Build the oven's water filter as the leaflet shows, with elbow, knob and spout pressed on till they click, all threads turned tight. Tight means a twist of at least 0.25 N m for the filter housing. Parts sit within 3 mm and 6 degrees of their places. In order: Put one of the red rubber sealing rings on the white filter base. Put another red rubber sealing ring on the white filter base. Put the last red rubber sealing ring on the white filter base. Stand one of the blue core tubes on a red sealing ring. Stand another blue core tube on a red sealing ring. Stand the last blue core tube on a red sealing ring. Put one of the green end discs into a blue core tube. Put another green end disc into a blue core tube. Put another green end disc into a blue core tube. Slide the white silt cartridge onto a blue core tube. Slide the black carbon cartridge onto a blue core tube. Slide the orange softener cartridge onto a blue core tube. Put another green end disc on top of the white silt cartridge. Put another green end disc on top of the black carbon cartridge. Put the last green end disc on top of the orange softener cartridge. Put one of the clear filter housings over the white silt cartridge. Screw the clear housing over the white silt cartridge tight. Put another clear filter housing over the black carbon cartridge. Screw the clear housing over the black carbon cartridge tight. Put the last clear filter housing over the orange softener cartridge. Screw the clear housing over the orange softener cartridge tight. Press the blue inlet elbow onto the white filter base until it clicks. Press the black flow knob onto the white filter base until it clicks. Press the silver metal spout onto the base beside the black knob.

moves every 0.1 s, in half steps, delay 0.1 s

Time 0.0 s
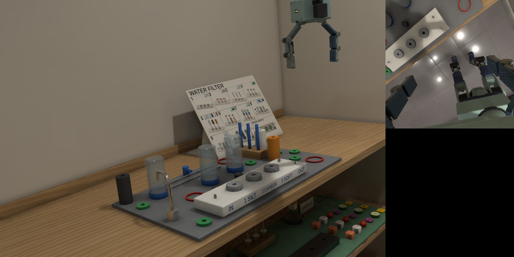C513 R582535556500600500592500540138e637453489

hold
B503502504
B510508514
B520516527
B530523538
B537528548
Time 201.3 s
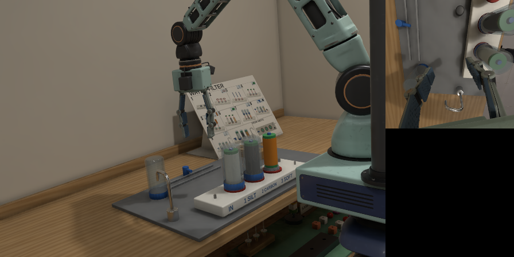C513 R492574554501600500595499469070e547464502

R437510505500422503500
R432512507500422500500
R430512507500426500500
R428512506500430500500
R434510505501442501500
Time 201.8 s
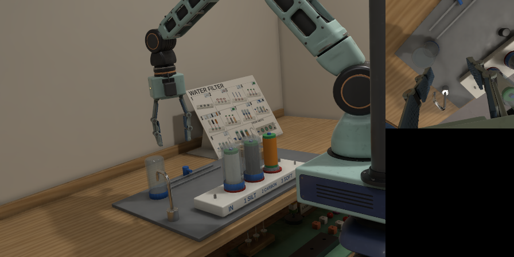C513 R474577556501600500591499541073e537473510

R439510505500454503500
R453506504500468503500
R473504503500482500500
R487502499500492500500
hold
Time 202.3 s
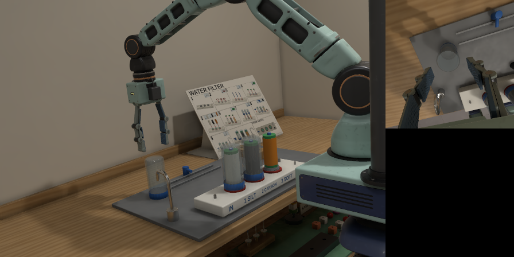C513 R461579557501600500573500568073e531479513

R500500500
hold
R500504500
R500518500
R500536500
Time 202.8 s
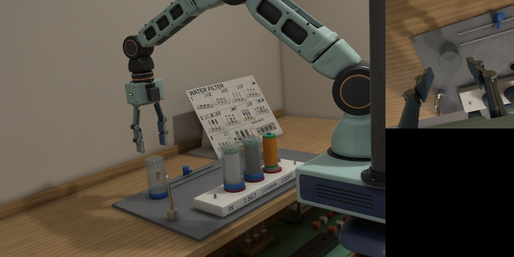C513 R461581557500600500573500568073e530480514

R500550500
R500552500
R500540500
R500526500
R500512500
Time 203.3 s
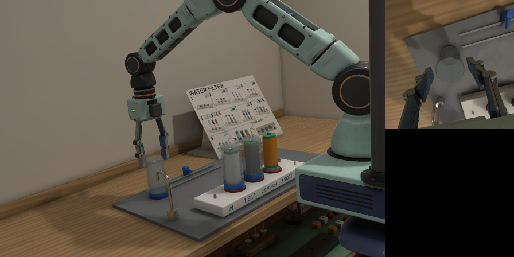C513 R461592557500600500573500568073e528483515

hold
hold
R500500500500500500475
hold
hold
hold
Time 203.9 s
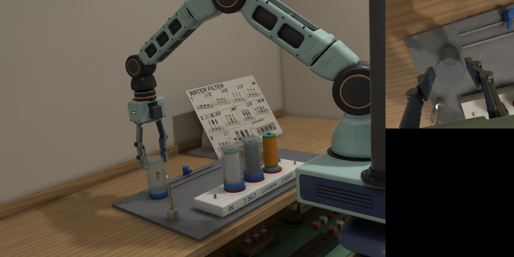C513 R461593557500600500573500568058e527484515

hold
hold
hold
hold
R500478500
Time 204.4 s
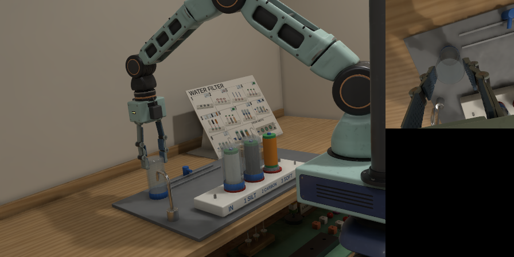C513 R461593557500600500573500568057e527484515

R504452501500498500500
R516426500500494500500
R528414501500490500500
R544412504500482500500
R558420506500474500500
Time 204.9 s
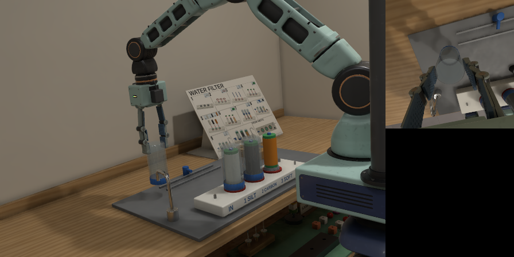C513 R465576557500600500569500573057e537474512

R570430509499464499500
R578438508499456499500
R581448508499448499500
R583456509500444497500
R583462509500440497500
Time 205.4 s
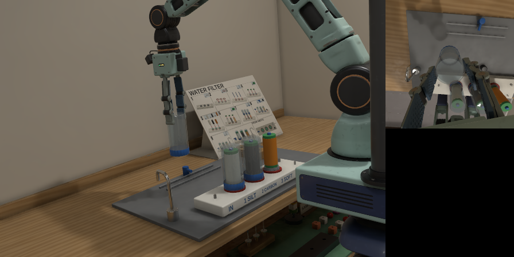C513 R486559560499600500534500594057e555462509

R581468508499440499500
R580474509500438500500
R580476509501436499500
R581478508500436497500
R581478508500436497500
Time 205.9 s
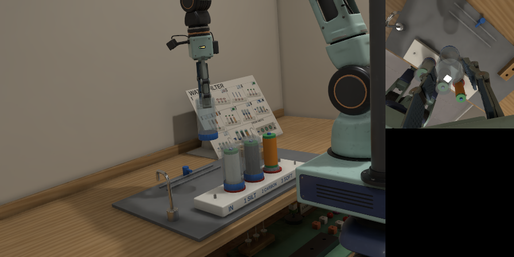C513 R508551562499600500476499597057e571456503

R583478509499438499500
R584476508499438499500
R586476509501440499500
R588478509501442499500
R588488509500448497500
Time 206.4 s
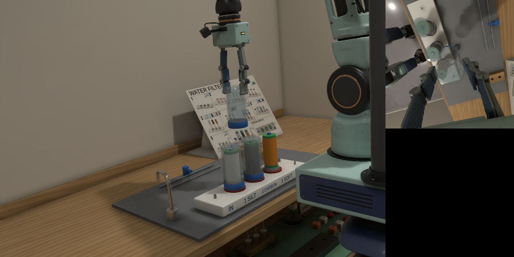C513 R531545564499600500427499568057e582453494

R583502509499456499500
R566522507499468499500
R546536506501480499500
R521538503501490499500
R507530501
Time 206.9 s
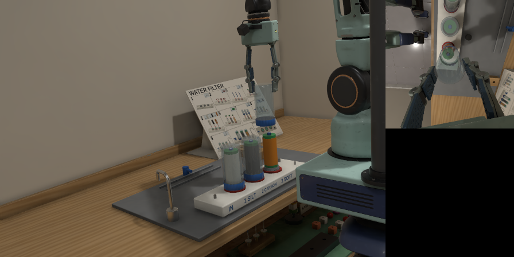C513 R549549566500600500410500543057e585452491

R503516500
hold
hold
hold
R497522500
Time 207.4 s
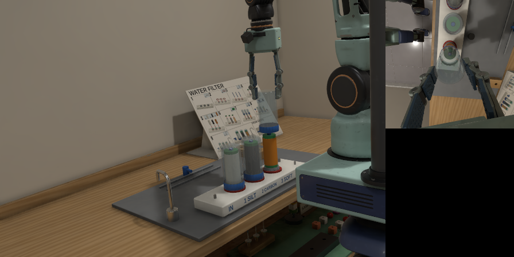C513 R549553566500600500409500542057e585452491

R497548500
R499566501
R500572500
R501574499501500501500
R500572500
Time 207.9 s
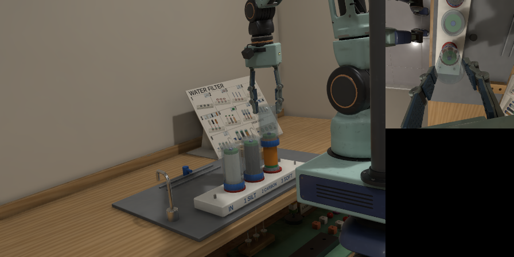C513 R549568566500600500409500542057e581454498

R500558500
R500544500
R500526500
R501514499
R500508500
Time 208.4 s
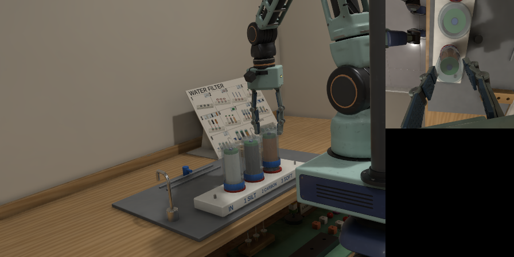C513 R549580566500600500409500542057e578455504

R499506499
hold
hold
R499504499500524500500
R500502500500554500500
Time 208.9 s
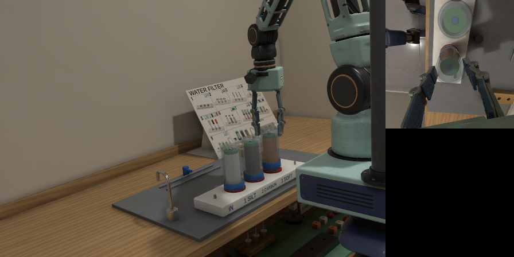C513 R549581566500600501412499548057e578455504

R500502500500580500500
R500502500500600500500
R500502500500610500500
R500502500500612500500
R500502500500612500500
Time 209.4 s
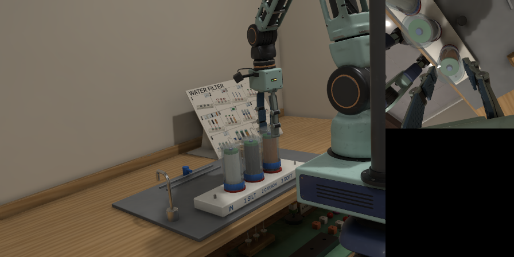C513 R549581566500600500484500599057e576455504

R500502500500610500500
R500502500500612500500
R500502500500610500500
R500502500500612500500e486502495
R500502500501612501500
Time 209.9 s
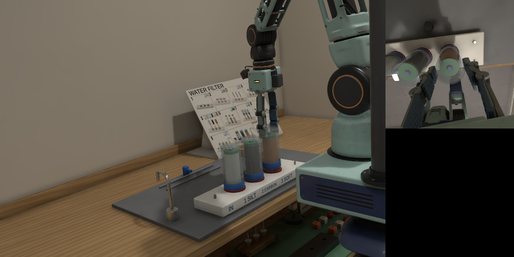C513 R549581566501600500577500564057e574455503

R500502500501610501500
R500502500501610501500
R500502500501614501500
R501502499501612501500
R501502499501610501500
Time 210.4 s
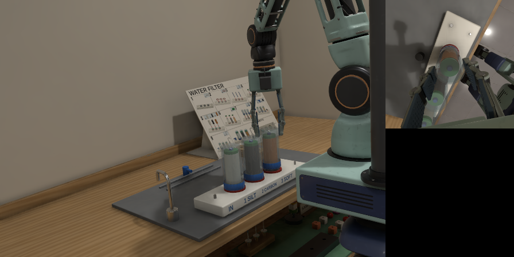C513 R549581566500600500594500466057e572456502

R501502499501610501500
R501502499501610501500
R501502499501610501500
R501502499501612501500
R501502499501610501500
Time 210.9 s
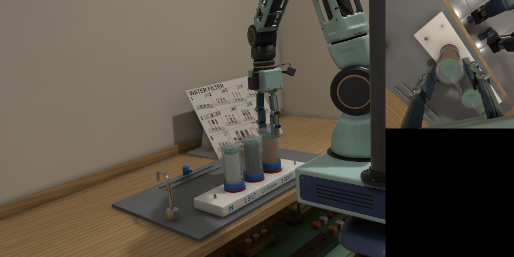C513 R549581566500600499519499402057e570456502

R501502499503598500500
R500502497503584500500
R500502497503564500500
R500502497503540500510
R500502497503520500500
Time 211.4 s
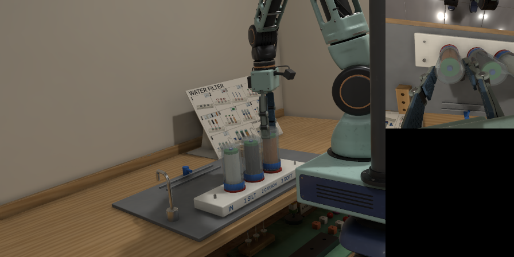C513 R549581566499600499452499412058e568456501

hold
hold
R501500501500500500500
hold
hold
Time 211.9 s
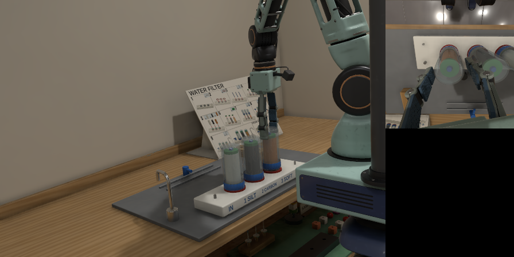C513 R549582566500600500449500414067e568456500

hold
R499500501500474500500
R499500501500446500500
R500500500500420500500
R500500500500400500500
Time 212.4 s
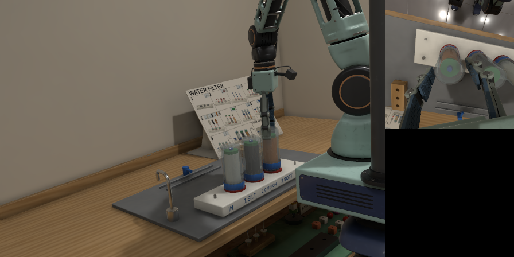C513 R549582566500600500484500401067e569456501

R500500500500392500500
R500500500501392499500
R500500500501392499500
R500500500499388499500
R500500500499388499500
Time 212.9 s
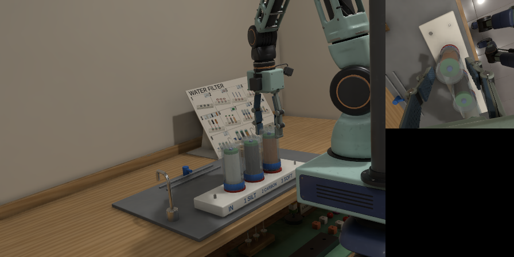C513 R549581566500600500576500435067e572456502

R500500500500390500500
R500500500500392500500
R500500500499390499500
R500500500499392499500
R500500500500390500500
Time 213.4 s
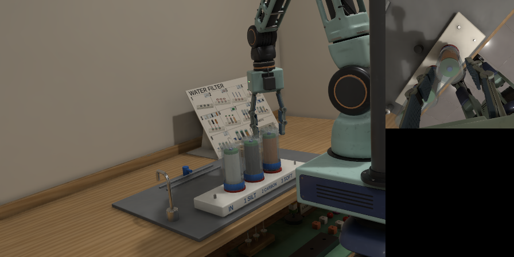C513 R549582566500600500595500533067e574456503

R500500500500392500500
R500500500500390500500
R500500500500390500500
R500500500500390500500
R500502500499390499500
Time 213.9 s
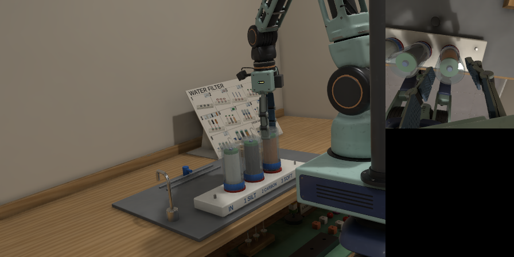C513 R549581566500600500521500598067e576455504

R500502500499388499500
R500500500500388500500
R500498500500392500500
R500500500500402500500
R500500500500416500500
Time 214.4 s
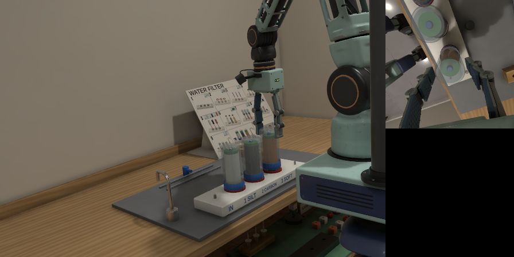C513 R549582566500600500429500570067e577455505

R500500500500436500500
R500500500500458500486
R500500500500480500500
R500500500
hold
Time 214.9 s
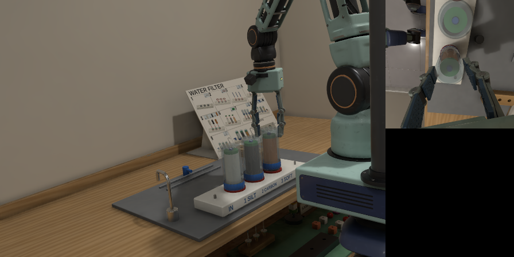C513 R549582566500600500409500541057e578455505

hold
R500500500500502500495
hold
hold
R500500500500524500500
R500500500500554500500
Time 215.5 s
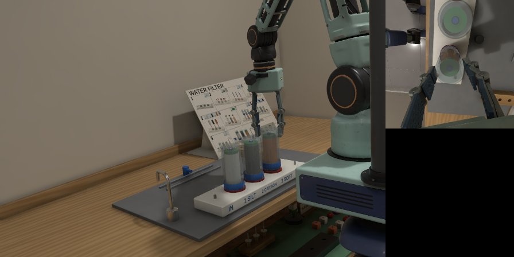C513 R549582566500600500410500544057e577455505

R500500500500580500500
R500500500500600500500
R500500500500608500500
R500500500500608500500
R500500500500610500500
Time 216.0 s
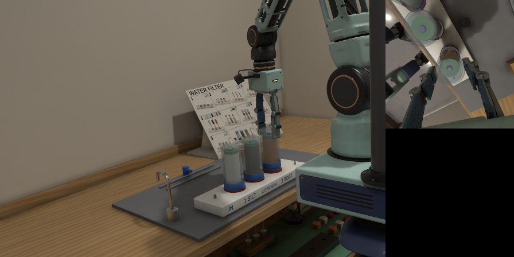C513 R549582566500600500474500597057e576455505

R500500500500610500500
R500500500500612500500e487500494
R500500500500612500500
R500500500500608500500
R500500500500610500500
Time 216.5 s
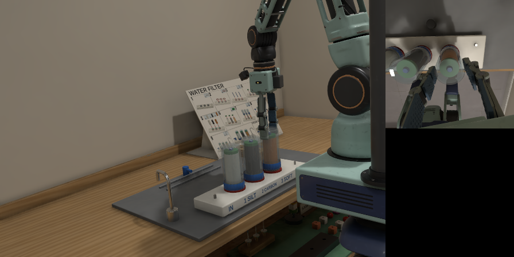C513 R549582566500600500570500572057e573456504

R500500500500612500500
R500500500501610499500
R500500500501610499500
R500500500501608499500
R500500500500610500500
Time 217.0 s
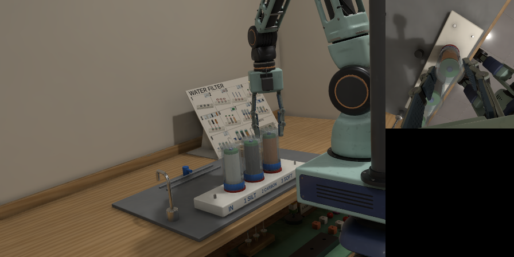C513 R549582566500600500597500476057e572456503

R500500500500610500500
R500500500500612500500
R500500500500610500500
R500500500500610500500
R500500500500610500500
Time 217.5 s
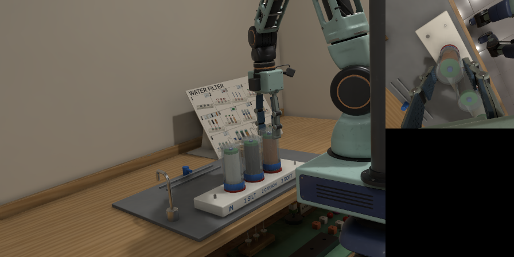C513 R549582566500600500529500404057e569456502

R500500500500600500500
R500500500500586500500
R500500500500562500500
R500500500500542500510
R500500500500520500500
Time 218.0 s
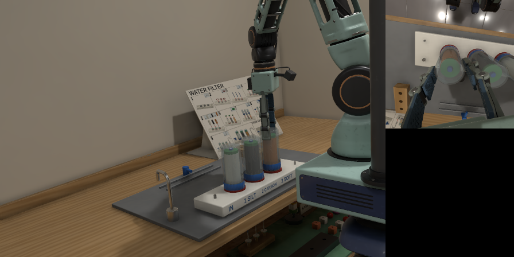C513 R549582566500600500454500411057e567456501

hold
R500500500500500500500
hold
hold
R500500500500474500500
R500500500500446500500
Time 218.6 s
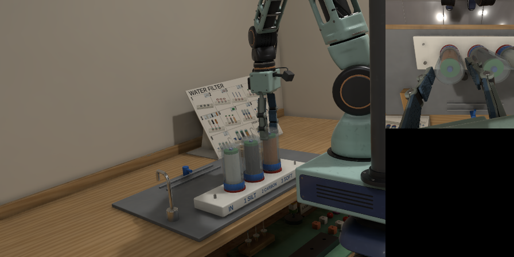C513 R549582566500600500456500410067e567456501

R500500500500420500500
R500500500500400500500
R500500500500392500500
R500500500500390500500
R500500500500392500500
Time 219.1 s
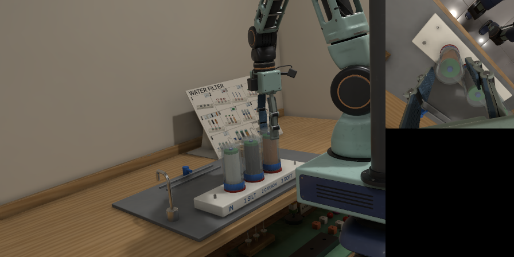C513 R549582566500600500543500410067e570456502

R500500500500390500500
R500500500500388500500
R500500500500390500500
R500500500500390500500
R500500500500392500500
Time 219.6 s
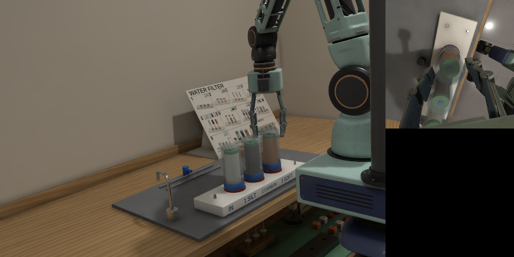C513 R549582566500600500600500491067e573456503

R500500500500388500500
R500500500500388500500
R500500500500388500500
R500500500501390499500
R500500500501390499500
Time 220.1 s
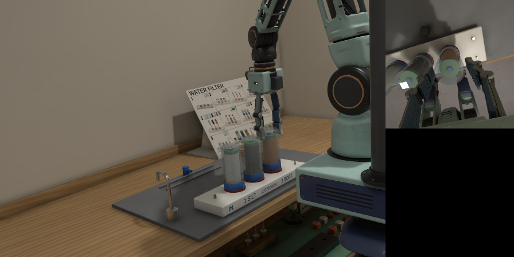C513 R549582566500600500558500582067e575455504

R499500499499392499500
R500500500499390499500
R500500500500390500500
R500500500500392500500
R500500500500394500500
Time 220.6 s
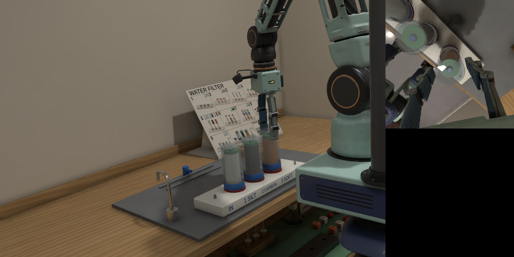C513 R549582566500600500460500591067e576455505

R500500500500400500500
R500500500500416500500
R500500500500436500500
R500500500500460500485
R500500500500482500500
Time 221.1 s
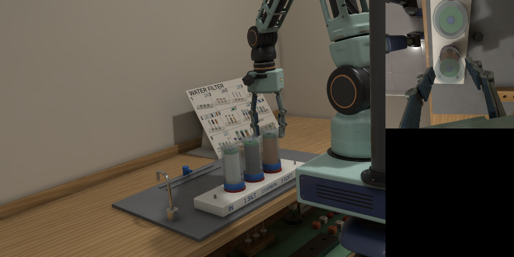C513 R549582566500600500410500544067e578455505

R500500500500494500500
hold
hold
hold
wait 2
R500500500500526500500
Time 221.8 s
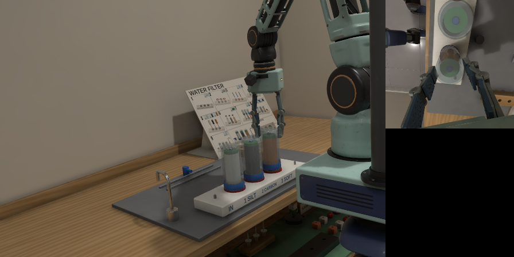C513 R549582566500600500409500541057e578455505

R500502500500554500500
R500502500500580500500
R500502500500600500500
R500502500500608500500
R500502500500610500500
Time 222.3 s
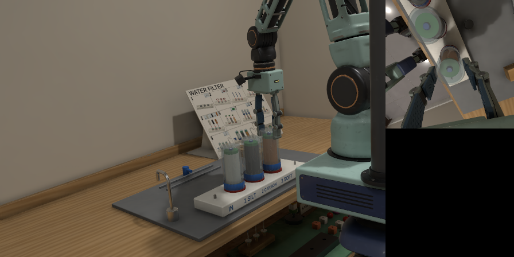C513 R549582566500600500463500593057e576455505

R500502500500612500500
R500502500500612500500
R500502500500612500500e487500494
R501502499500608500500
R501502499500608500500
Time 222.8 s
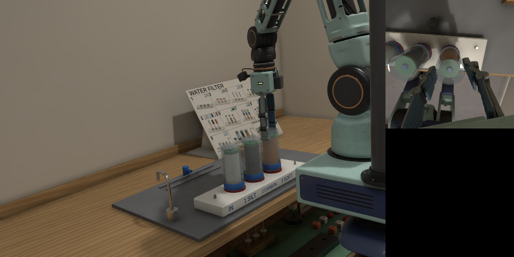C513 R549582566500600500562500578057e574456504

R501502499500610500500
R501502499500612500500
R501502499500610500500
R501502499500610500500
R499502499500610500500
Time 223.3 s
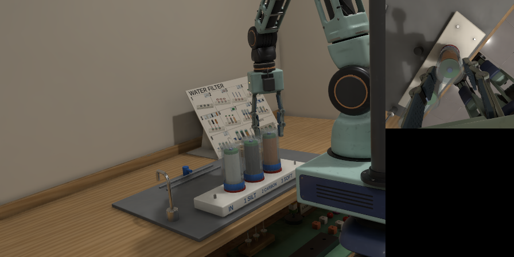C513 R549582566500600500599500486057e572456503

R499502499500610500500
R499502499501610499500
R499502499501610499500
R499502499500610500500
R500502500501610501500
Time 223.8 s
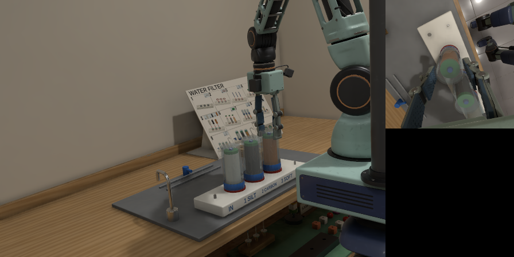C513 R549583566500600500538500408057e569456502

R499502499501608501500
R499502499501600501500
R499502499501586501500
R500502500500564500500
R500500500500542500510
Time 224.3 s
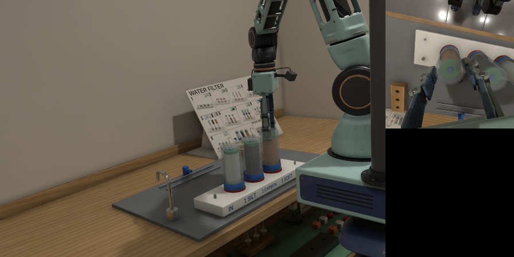C513 R549583566500600500457500410057e567457501

R500500500500520500500
hold
hold
hold
hold
